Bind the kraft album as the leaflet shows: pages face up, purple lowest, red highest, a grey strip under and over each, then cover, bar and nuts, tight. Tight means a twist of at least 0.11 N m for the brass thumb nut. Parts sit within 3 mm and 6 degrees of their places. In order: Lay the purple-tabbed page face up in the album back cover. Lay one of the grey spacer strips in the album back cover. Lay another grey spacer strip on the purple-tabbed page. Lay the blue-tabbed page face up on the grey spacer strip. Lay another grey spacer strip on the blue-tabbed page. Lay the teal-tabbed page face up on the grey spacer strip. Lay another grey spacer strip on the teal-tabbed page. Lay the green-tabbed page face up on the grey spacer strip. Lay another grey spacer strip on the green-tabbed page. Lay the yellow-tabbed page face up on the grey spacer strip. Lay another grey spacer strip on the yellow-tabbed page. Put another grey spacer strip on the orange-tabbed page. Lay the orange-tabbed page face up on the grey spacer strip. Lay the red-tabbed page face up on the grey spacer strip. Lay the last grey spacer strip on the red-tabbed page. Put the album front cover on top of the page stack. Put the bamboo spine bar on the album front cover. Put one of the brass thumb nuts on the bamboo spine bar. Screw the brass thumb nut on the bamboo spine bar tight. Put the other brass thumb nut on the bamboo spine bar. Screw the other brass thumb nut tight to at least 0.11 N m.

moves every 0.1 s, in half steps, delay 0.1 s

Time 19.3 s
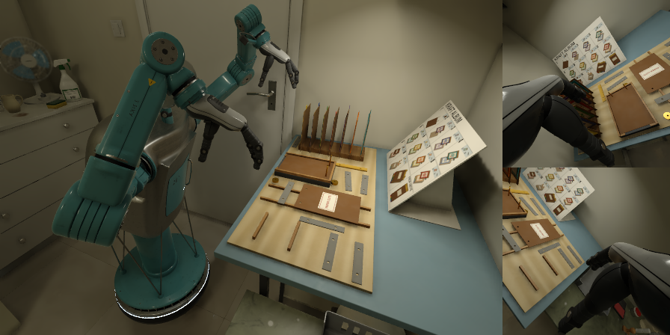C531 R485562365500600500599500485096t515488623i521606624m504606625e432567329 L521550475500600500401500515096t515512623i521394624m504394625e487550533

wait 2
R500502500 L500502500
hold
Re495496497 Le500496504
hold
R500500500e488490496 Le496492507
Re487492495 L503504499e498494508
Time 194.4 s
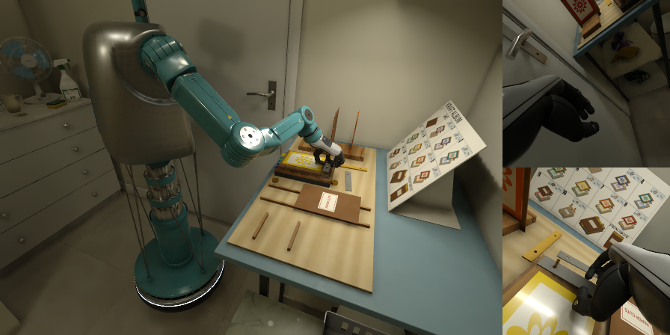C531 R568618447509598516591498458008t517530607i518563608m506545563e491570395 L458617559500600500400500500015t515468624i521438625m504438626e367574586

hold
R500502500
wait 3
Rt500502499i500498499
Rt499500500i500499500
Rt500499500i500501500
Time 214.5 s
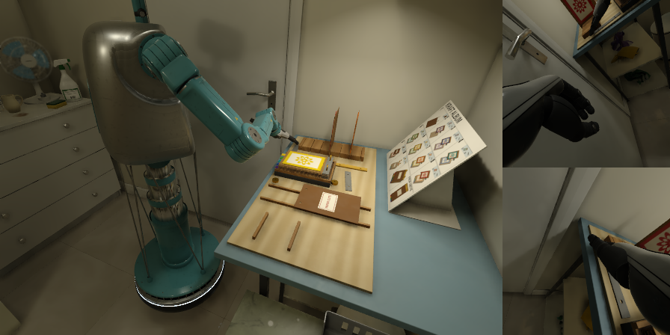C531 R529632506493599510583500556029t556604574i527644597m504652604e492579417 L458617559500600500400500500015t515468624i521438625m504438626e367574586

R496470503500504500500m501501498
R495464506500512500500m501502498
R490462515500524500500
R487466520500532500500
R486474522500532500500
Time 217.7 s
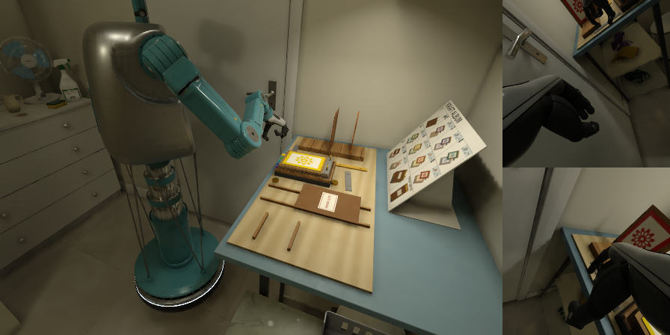C531 R525619512496599512596500527034t516512615i516579612m506544574e490582427 L458617559500600500400500500015t515468624i521438625m504438626e367574586

Rt501510497i501494499
Rt501506499i501495500
Rt500501500i500496500
Ri500497500
Rt500501500
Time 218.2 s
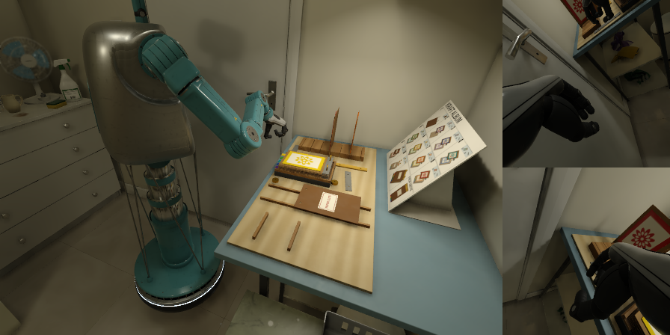C531 R525619512496599512596500527017t517523607i517568608m506544574e490582427 L458617559500600500400500500015t515468624i521438625m504438626e367574586

Rt501504500
Rt500501499i500498499
Rt500502498i501496498m501500498
Rt500499500i500499500m501500500
Rt500502500i500498500m500500499
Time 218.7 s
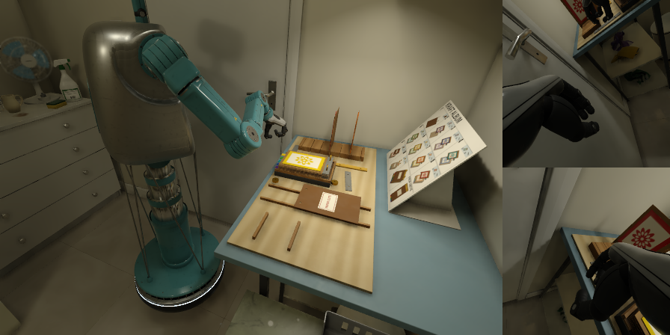C531 R525619512496599512596500527013t517526606i518565607m506543573e490582427 L458617559500600500400500500015t515468624i521438625m504438626e367574586

Ri500502501m500500501
R500494500
R501486498m500500501
R509484496498508499500
R519488489496518500500e509492514
R531498484493530501500e507492522
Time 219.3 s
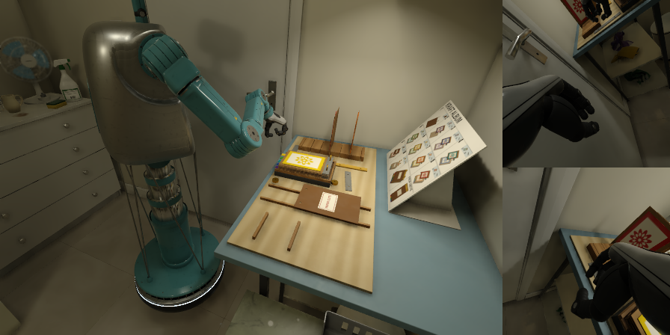C531 R526617511497599511597500523013t517527606i518567608m506543574e491581428 L458617559500600500400500500015t515468624i521438625m504438626e367574586

R540508478493540501500e503496529
R549514475491548500500
R552516473491550500500
R551516475491550500500
R547514475491546500500
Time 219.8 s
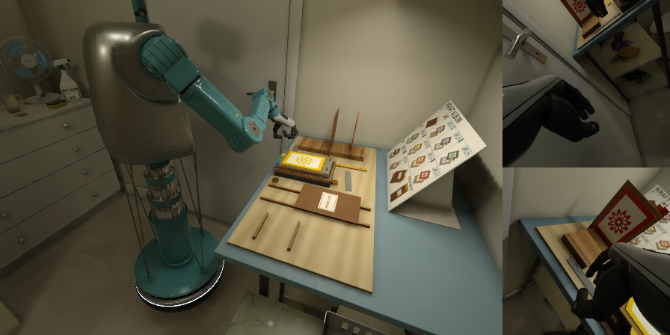C531 R538619505499600505599502485013t517527606i518567608m506543574e492580437 L458617559500600500400500500015t515468624i521438625m504438626e367574586

R538516479491538500500
R531516484494528499500
R518518491496516498500
R506516496
R500512500
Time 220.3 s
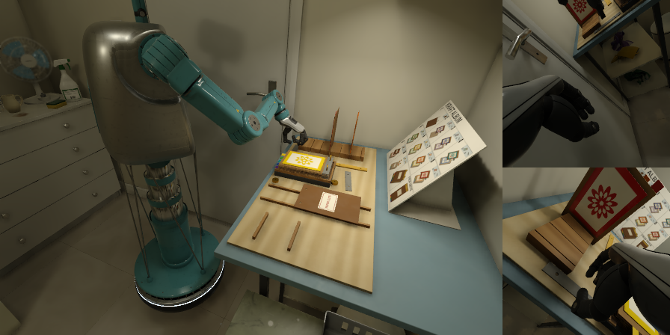C531 R546623501500600500592500460013t517527606i518567608m506543574e492578444 L458617559500600500400500500015t515468624i521438625m504438626e367574586

hold
hold
hold
R500508500
R500516500
R500522500
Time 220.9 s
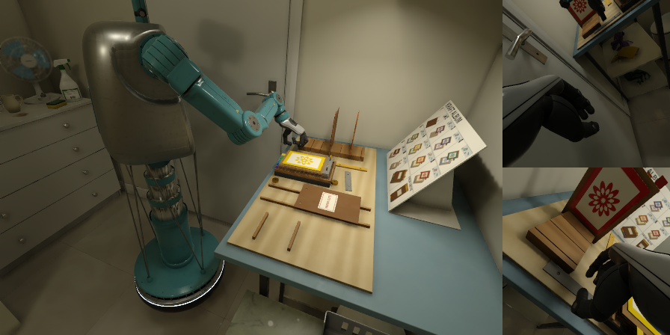C531 R546626501500600500592500460013t517527606i518567608m506543574e491579444 L458617559500600500400500500015t515468624i521438625m504438626e367574586

R500524500
R500522500
R500520500
R500514500
R500510500
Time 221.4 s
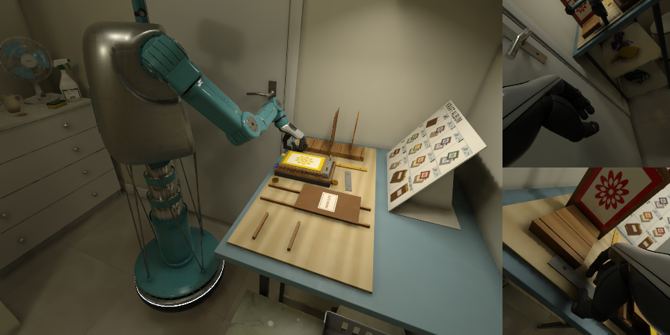C531 R546631501500600500592500460013t517527606i518567608m506543574e490579445 L458617559500600500400500500015t515468624i521438625m504438626e367574586

hold
hold
Rt501502500i500498500
Rt501505500i500495500
hold
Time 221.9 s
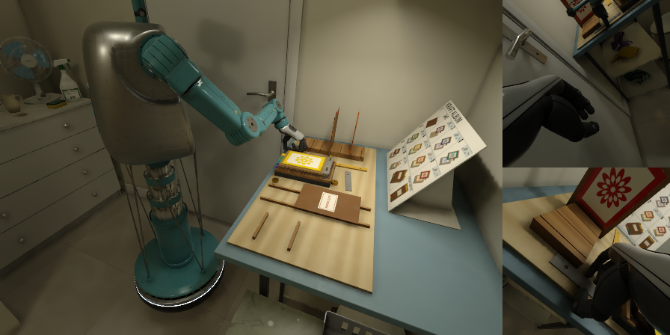C531 R546632501500600500592499460011t517528606i518566607m506543574e490580445 L458617559500600500400500500015t515468624i521438625m504438626e367574586

R499502502i500496500
Rt500498500i500499500
Rt500501499i500497499m500500498
Rt500502498m500500497
Rt500502499m500500497
Rt501503499i501496499m500500497
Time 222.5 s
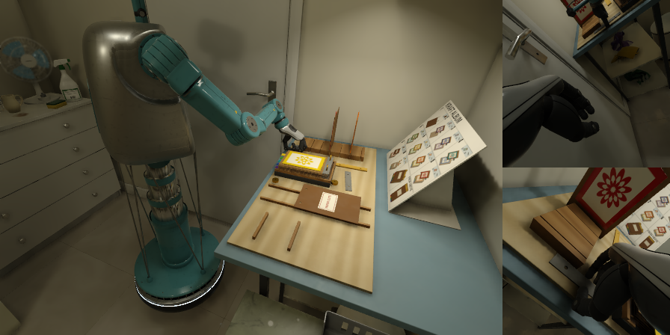C531 R546632501500600500592500460008t518530606i518563607m506543572e490580445 L458617559500600500400500500015t515468624i521438625m504438626e367574586

Rt500503499i501495499m500500497
Rm500500497
Rm500500497
R499502502m500500497
R499498502
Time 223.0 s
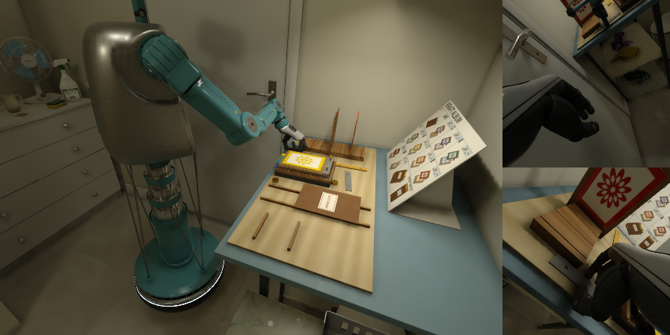C531 R546632501500600500592499460008t518530606i518563608m506544567e490580445 L458617559500600500400500500015t515468624i521438625m504438626e367574586

R499492502t500504498m500500497
R500482500
R501476498
R501474498m500501499e512490495
R502476501
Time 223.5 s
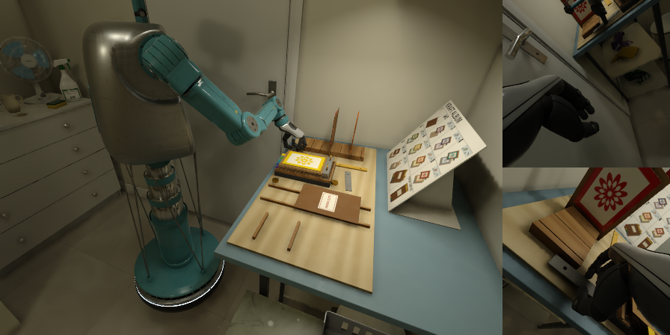C531 R546629501500600500592500460008t518530606i518563608m506544564e490579444 L458617559500600500400500500015t515468624i521438625m504438626e367574586

R502482501
R499488502
R500494500499500502500
hold
R500500500
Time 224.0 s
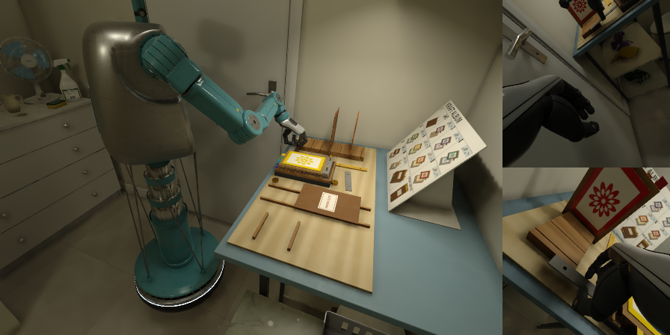C531 R546624501500600500592500460008t518530606i518563608m506545563e492578444 L458617559500600500400500500015t515468624i521438625m504438626e367574586

hold
hold
R500492500 L505492498
R500482500 L512482495
R500464500 L521466490
R499448497500498500500 L530450486
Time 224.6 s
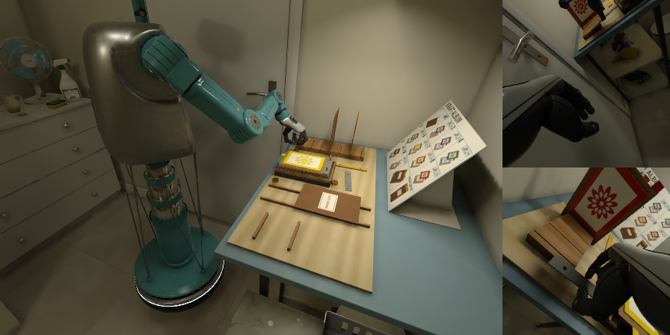C531 R546621501500600499592500460008t518530606i518563608m506545563e493577444 L461614558500600500400500500015t515468624i521438625m504438626e370575586

R498434495500488500500 L541432481
R497428489500476500500 L552416477
R493434483500464500500 L558406474
R490444479500458500500 L559402472
R489458481500460500500e518488444 L558404474
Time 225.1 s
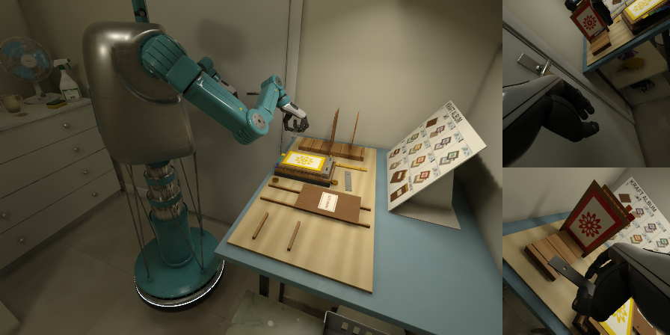C531 R544604498500600500598500483008t518530606i518563608m506545563e497575435 L474592552500600500400500500015t515468624i521438625m504438626e393576586

R492468485499466502500 L556410475
R497480489499478502500 L547424479
R498488495502486501500 L538438483
R497496496 L525458490
L515474492
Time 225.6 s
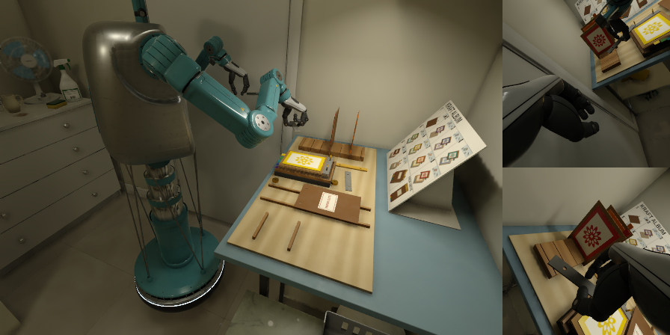C531 R543599495500600500600500501008t518530606i518563608m506545563e499573427 L484574547500600500400500500015t515468624i521438625m504438626e413570584

L506488496
hold
hold
B500499499
B502492493
B504480482
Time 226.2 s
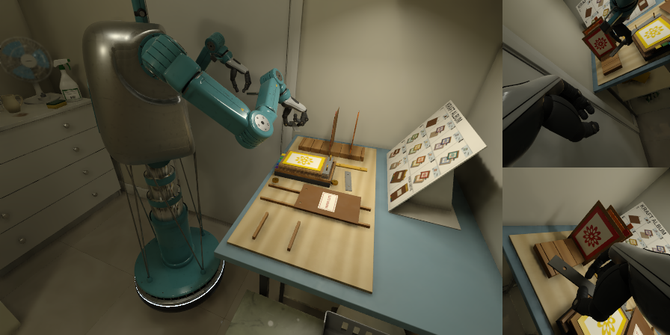C531 R543599493500600500600500501008t518530606i518563608m506545563e500573425 L486572545500600500400500501015t515468624i521438625m504438626e418568582

B507466470
R505502494 B509454460
Rt500503499i500495497 B510446453
B510442448
B510442448
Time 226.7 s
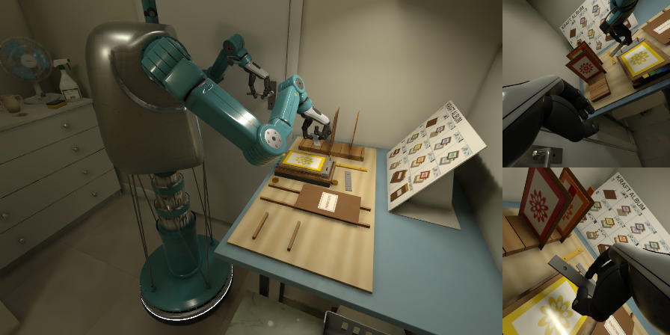C531 R559599457500600500599500487008t518530607i518563608m506545563e505573400 L510572516500600500401500514015t515468624i521438625m504438626e442568565

B510445451
B509452457
B507463466
B504476478
B502490491
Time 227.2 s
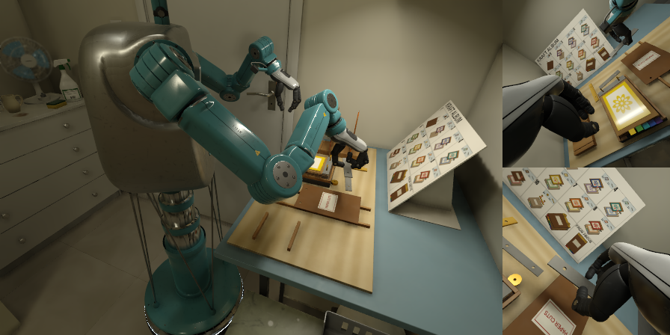C531 R571599408500600501596500471009t518530607i518563607m506545563e508573357 L532572475500600501405500530015t515468624i521438625m504438626e477568531

hold
hold
hold
hold
L501500498
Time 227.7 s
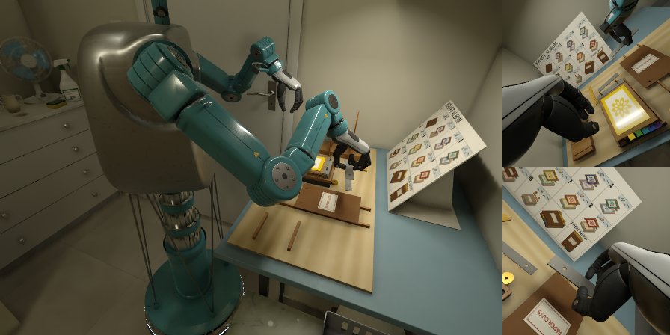C531 R571599409500600500596500471009t518530607i518563607m506545563e508573357 L532572475500600500405500530015t515468624i521438625m504438626e477568531

hold
hold
hold
hold
R500510500e489530517 L500510500e501512498
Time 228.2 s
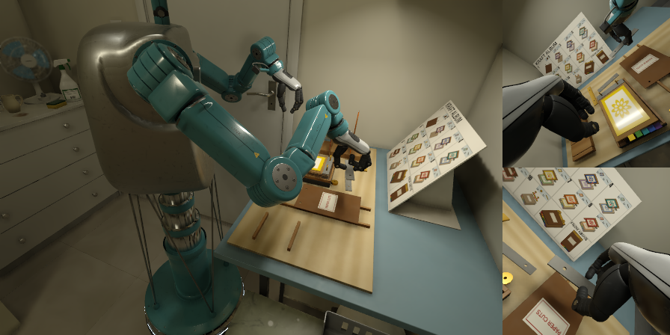C531 R571599408500600500596500471009t518530607i518563607m506545563e508573357 L532572475500600500405500531015t515468624i521438625m504438626e477568531

R500526500e476566537 L502526501e503528499
R499540502e471586548 L502540501e507542499
R502536501e472580551 L500536500e507542499
R500524500e473562552 L498522499e508530497
R498506499e476536542
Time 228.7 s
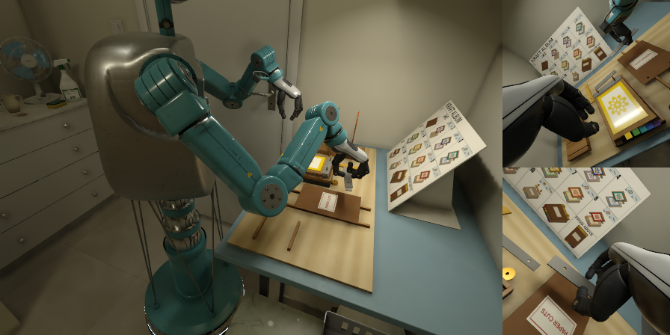C531 R571606409500600501596501471009t518530607i518563607m506545563e502591368 L532580475500600500405500530015t515468624i521438625m504438626e478577530

Re486514522
hold
hold
hold
L500490500
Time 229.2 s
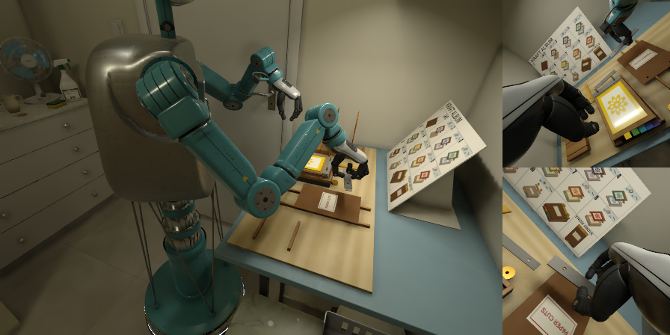C531 R571606409500600500596500471009t518530607i518563607m506545563e500592371 L532580475500600500405500531015t515468624i521438625m504438626e478577530

L502478501e513476509
L508460502e526452520
L521452506503502499500e532436525
L554460514509502496500e535440511
L584478521514504494500e531454496
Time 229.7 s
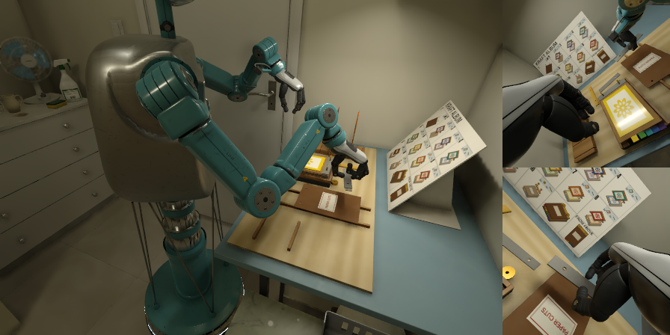C531 R571606409500600500596500471009t518530607i518563607m506545563e500592371 L535572476501600502405500531015t515468624i521438625m504438626e483569534

L603492523517504493500e531464484
L611498525517504493500
L612502526518504491500
L613502529516506490500
L613502529516506490500
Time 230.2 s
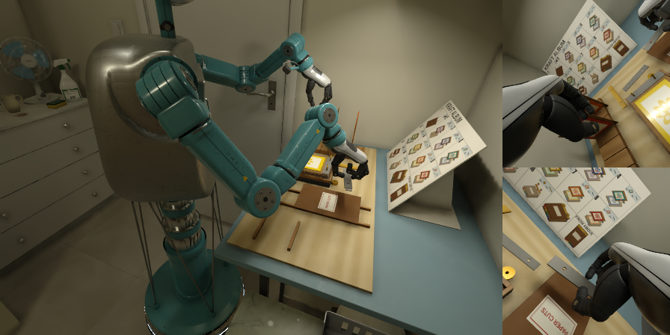C531 R571606409500600500596500471009t518530607i518563607m506545563e500592371 L562570483506598517406500535015t515468624i521438625m504438626e492558530

L612502526519504489500
L612502526519504489500
L611502525518506491500
L602504525516506490500
L590506522516504490500
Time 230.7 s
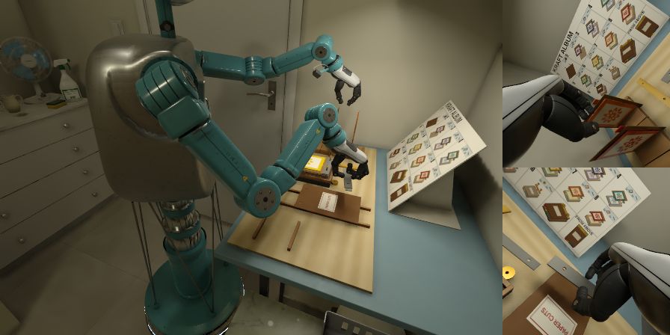C531 R571606409500600500596500471009t518530607i518563607m506545563e500592371 L592570491513594531408500539015t515468624i521438625m504438626e501547517

L572518517513504493500
L549536509510502494500
L529544506
L512538504e502502487
R500500500 L504524500e499504502
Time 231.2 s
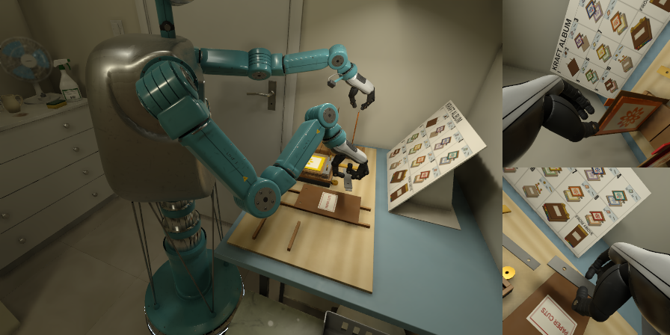C531 R571606409500600500596500471009t518530607i518563607m506545563e500592371 L605577494518591538408501540015t515468624i521438625m504438626e505538501

hold
hold
hold
hold
L500510500500502500500
L502520501
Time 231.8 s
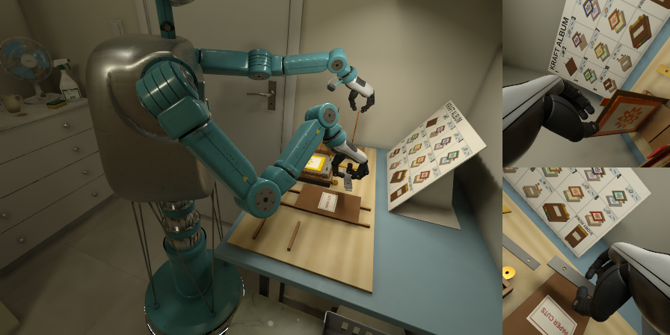C531 R571606409500600500596500471009t518530607i518563607m506545563e500592371 L606579494518591538409502540015t515468624i521438625m504438626e505539501

L501526503
L500528500
L499526502e498506504
L500522500e499502502
Rt500504498i501496499 L502514501e497498501
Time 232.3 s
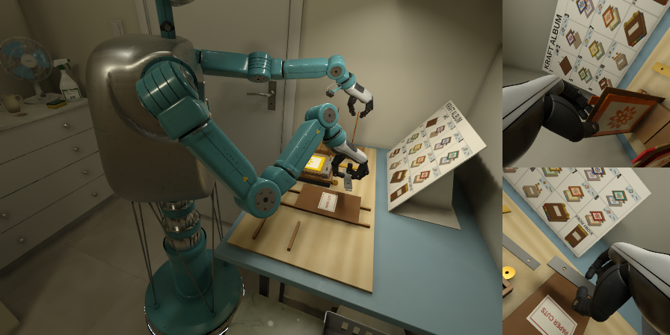C531 R571606409500600500596500471009t518530607i518563607m506545563e500592371 L606585494519591538409501541015t515468624i521438625m504438626e505541501

L501512498e498500499
Le497498501
L499502502
hold
hold
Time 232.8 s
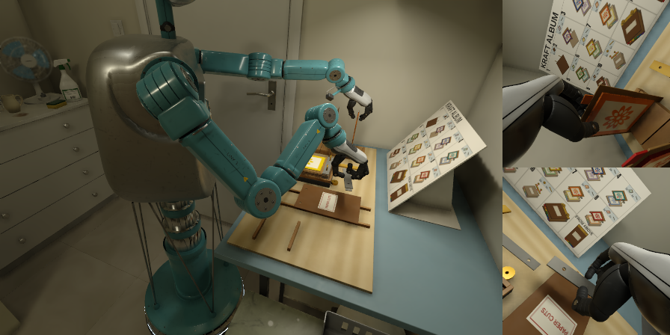C531 R571606409500600500596500471008t518530607i518563608m506545563e500592371 L606587495519591538409502541015t515468624i521438625m504438626e505540501

hold
L503500495t500496501i500505500m500505500
L505500494
Lt501495500i500506500m500506500
Lt500494500i500506500m500506500
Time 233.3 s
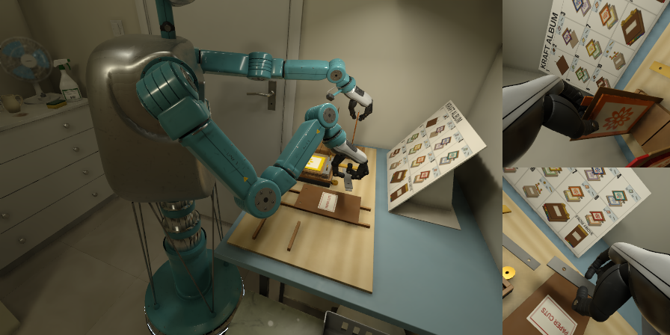C531 R571606409500600500596500471008t518530607i518563608m506545563e500593371 L606587494518591538409501541007t515465625i521443626m504442626e506540499

Lt500494500i500506500m500506500
Lt500498500m500503500
Lt502484493i499510495m500505496
L502500501t504469485i498519490m501509494
L500494500t506460476i497525485m501513492
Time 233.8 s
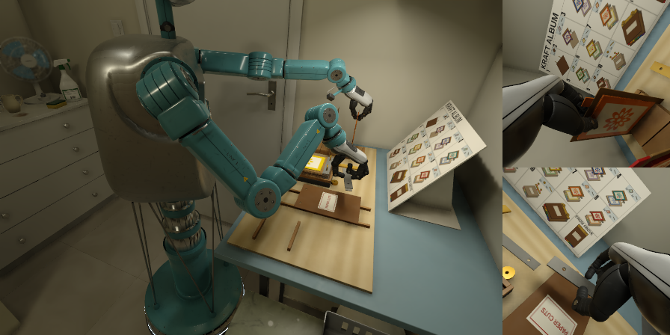C531 R571606409500600500596500471008t518530607i518563608m506545563e500593371 L607587494519591538409501541000t515461625i521447626m504447625e506539498

L501486498
L499482502i497526485m501514492
L500478500
L499482502e499486506
L498488499e500486504
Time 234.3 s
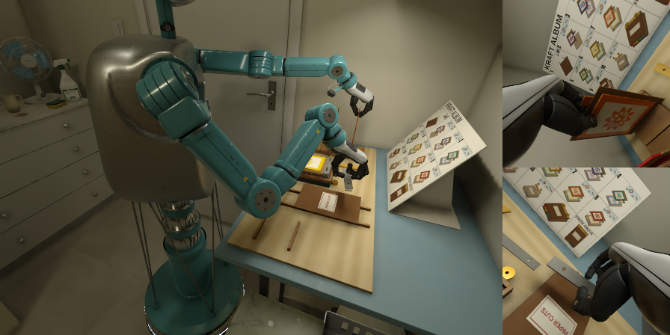C531 R571606409500600500596500471008t518530607i518563608m506545563e500592371 L607583494519591538409502541000t516460624i522447625m506447625e506537499

L498492499
hold
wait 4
L499500502
hold
hold
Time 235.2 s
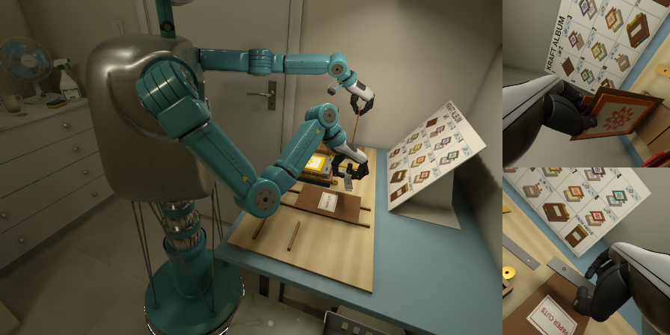C531 R571606409500600500596500471008t518530607i518563608m506545563e500592371 L607582494519591538409502541000t516460624i522447625m506447625e506536499

hold
L496498491
L491494482
L484486465
L477476448
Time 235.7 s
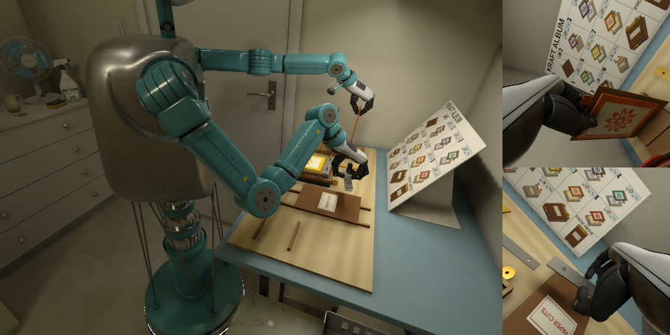C531 R571606409500600500596500471008t518530607i518563608m506545563e500592371 L605581491519591538409502541000t516460624i522447625m506447625e506537501

L469460430
L463446418
L461434415
L460432412500502500500
L455436416505508498500
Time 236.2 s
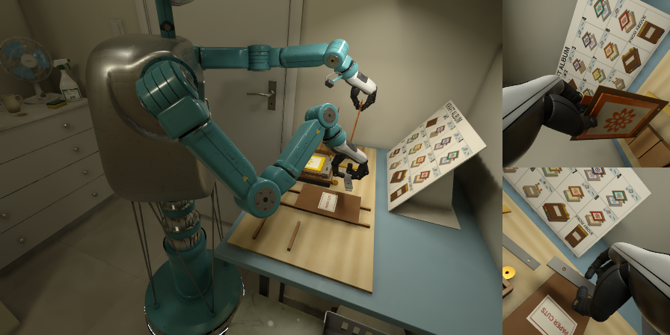C531 R571606409500600500596500471008t518530607i518563608m506545563e500592371 L596567470519590538409502541000t516460624i522447625m506447625e506531503

L446446421512518495500
L437464438522532491500e497478523
L432484458533542488500
L431498472540550484500
L434504480540554483500
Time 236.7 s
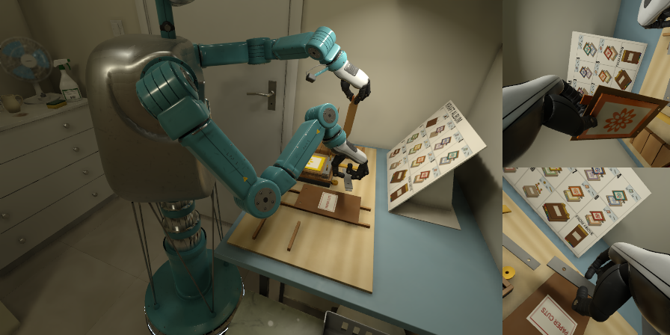C531 R571606409500600500596500471008t518530607i518563608m506545563e500592371 L582558456537580547422499563000t516460624i522447625m506447625e505527506

L438508493542556483500
L445516506542556483500
L450522515545558483500e477492562
L452528518545558483500e473492565
L453532521543558482500e471494561
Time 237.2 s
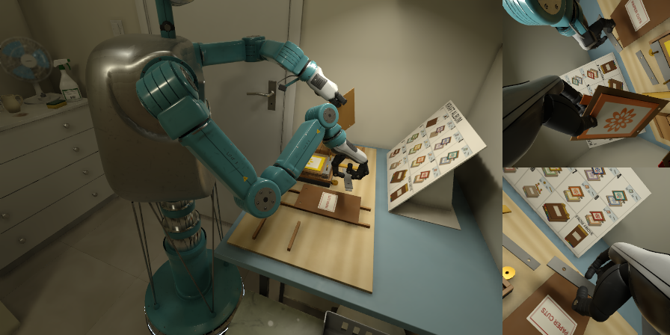C531 R571606409500600500596500471008t518530607i518563608m506545563e500592371 L569561456573552545460479589000t516460624i522447625m506447625e501527521

L455536522543556482500
L458536521543556482500
L458540521542556483500
L458542521542556483500
L458544521543554482500
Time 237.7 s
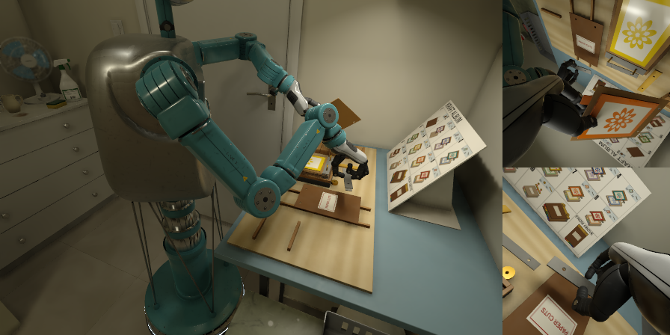C531 R571606409500600500596500471008t518530607i518563608m506545563e500592371 L557570461597523511504444583000t516460624i522447625m506447625e491526539

L460546520543554482500
L461546518542554483500
L463546519540554483500t506463478m499515492
L461546518540554483500
L463548519540552483500
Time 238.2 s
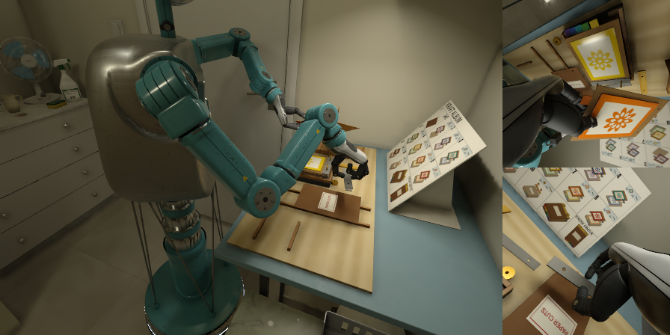C531 R571606409500600500596500471008t518530607i518563608m506545563e500592371 L547581464596511473524418553000t516460624i522447625m505447625e485523546

L467548517540548484500
L469546516537546485500
L471546512534544486500
L474546511531540487500
L477542510529538488500
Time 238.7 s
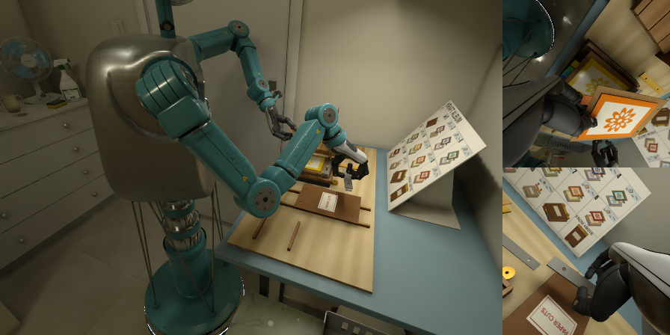C531 R571606409500600500596500471008t518530607i518563608m506545563e500592371 L537594466576513437524403508000t516460624i522447625m505447625e484517546

L479536510523532490500
L483528507520524492500
L489520503513516496500
L495512502508510497500
hold
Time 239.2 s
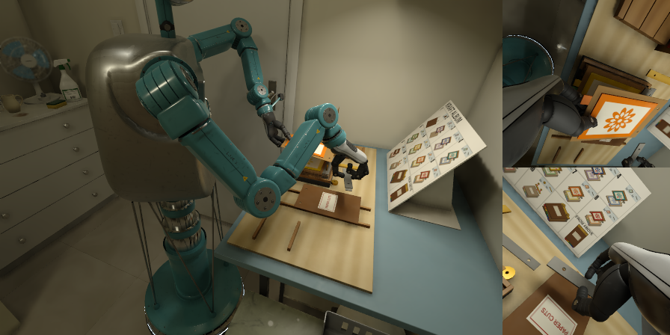C531 R571606409500600500596500471008t518530607i518563608m506545563e500592371 L533601467563520425517402489000t516460624i522447625m505447625e486515543

hold
L500500500501500498500
hold
L498500499500500500500
L500504500499500502500
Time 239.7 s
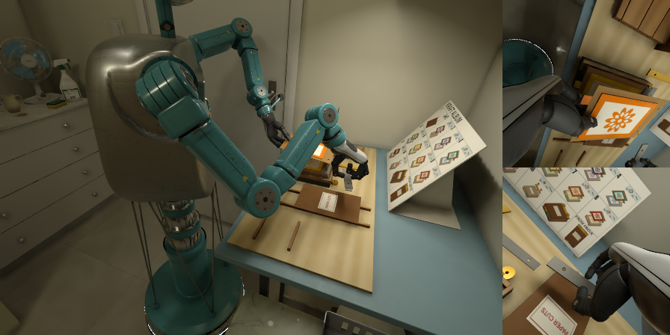C531 R571606409500600500596500471008t518530607i518563608m506545563e500592371 L533601468563520425516402488000t516460624i522447625m505447625e486515543

L501514498500500504500
L502518496
L501514498
L500508500
L500506500
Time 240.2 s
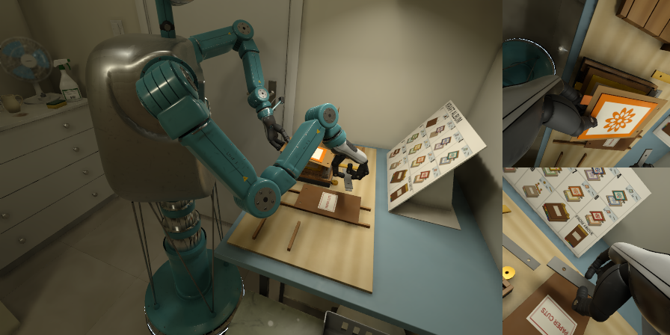C531 R571606409500600500596500471008t518530607i518563608m506545563e500592371 L533604467562521425519402488000t516460624i522447625m505447625e487517542

L500506500
L500506500
L499504502
L499504502
hold
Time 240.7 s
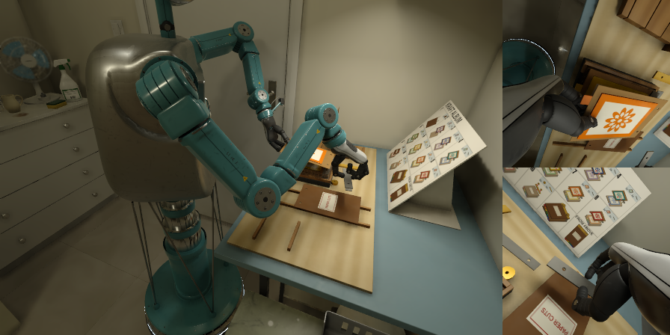C531 R571606409500600500596500471008t518530607i518563608m506545563e500592371 L533606467562521425518402488000t516460624i522447625m505447625e487519542

L498502499
L499500497
L501500498
L503502499
L502502501
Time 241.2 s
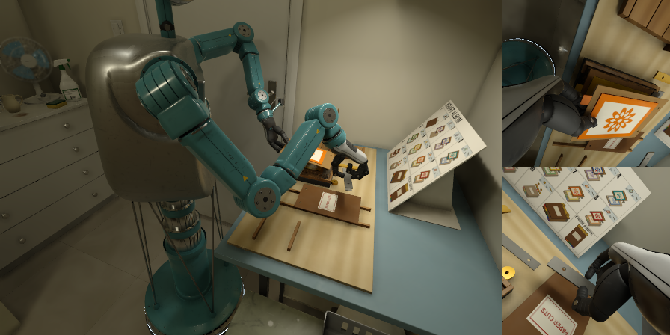C531 R571606409500600500596500471008t518530607i518563608m506545563e500592371 L533606467562521425518402488000t516460624i522447625m505447625e487519542

L501504503
L499506502
L498508499
hold
L500502500
